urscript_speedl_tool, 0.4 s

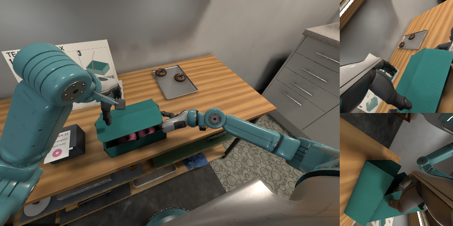R -53 429 335, -67 27 69, -72 0 -69, 0, tips 14 29 123, 19 44 123, 4 44 124. L -176 314 276, -13 99 1, -1 1 -100, 85, tips 15 3 124, 21 -97 125, 4 -96 125. Base. Camera 536, 0 77 63, 100 0 0

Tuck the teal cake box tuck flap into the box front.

speedl(in_tool([0.000, 0.000, 0.000, 0.00, 0.00, 0.00]), a=5) # right
rq_move(255) # right
set_thumb([-0.002, -0.003, 0.002]) # right
set_index([0.000, 0.000, 0.000]) # right
set_middle([0.002, 0.002, 0.001]) # right
speedl(in_tool([0.170, -0.052, 0.002, -0.54, 0.40, -0.60]), a=5) # left
rq_move(29) # left
set_thumb([0.000, 0.000, 0.000]) # left
set_index([0.000, 0.000, 0.000]) # left
set_middle([0.000, 0.000, 0.000]) # left
set_base([0.000, 0.000, 0.000])
